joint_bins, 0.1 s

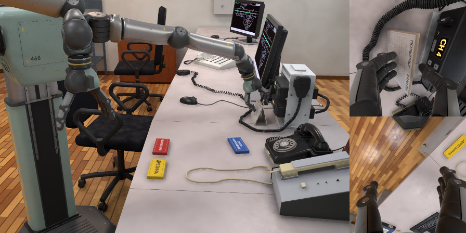R joints 127 17 -119 97 -69 32 78, 534 -77 299, 0 0 -100, 0 100 0, 126, tips 0 -75 145, 23 74 147, 0 74 147, -23 74 147. L joints 77 66 -122 20 -38 30 -65, 450 898 83, 28 30 -91, 64 65 40, 47, tips 0 33 145, 23 -31 147, 0 -32 147, -23 -31 146. Torso joints 712. Camera 1369 -477 666, -69 61 -38, 66 75 0

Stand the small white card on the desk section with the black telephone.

128 128 128 128 128 128 128 255 128 128 128 128 128 128 128 128 128 128 128 128 128 128 128 128 128 128 128 86 128 125 128 128 129 128 128 129 128 128 129 128 128
